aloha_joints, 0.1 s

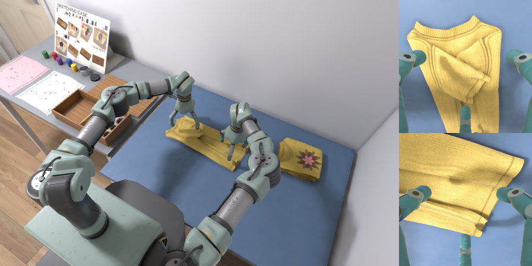R joints 95 16 -108 61 -103 91 -58, 623 -113 50, 0 3 -100, -27 -96 -3, 97, tips 0 -59 147, 48 28 148, -48 28 148. L joints 90 17 -95 55 -119 103 27, 642 143 68, 0 -2 -100, 93 36 0, 118, tips 0 68 147, 57 -33 147, -57 -33 147. Torso joints 300. Base. Camera -24 -304 1016, 53 30 -79, 50 -86 1
[1.575, 0.297, -1.652, 0.965, -2.074, 1.796, 0.476, 0.83, 0.000, 0.068, 0.147, 0.057, -0.033, 0.147, -0.057, -0.033, 0.147, 1.652, 0.271, -1.889, 1.067, -1.803, 1.581, -1.006, 0.68, 0.000, -0.059, 0.147, 0.048, 0.028, 0.148, -0.048, 0.028, 0.148, 0.300, 0.000, 0.000, 0.000]

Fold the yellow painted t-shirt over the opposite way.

[1.576, 0.275, -1.657, 0.932, -2.066, 1.795, 0.422, 0.76, 0.000, 0.064, 0.147, 0.053, -0.031, 0.147, -0.053, -0.031, 0.147, 1.654, 0.283, -1.882, 1.087, -1.814, 1.583, -0.867, 0.70, 0.000, -0.059, 0.146, 0.049, 0.028, 0.147, -0.049, 0.028, 0.147, 0.300, 0.000, 0.000, 0.000]
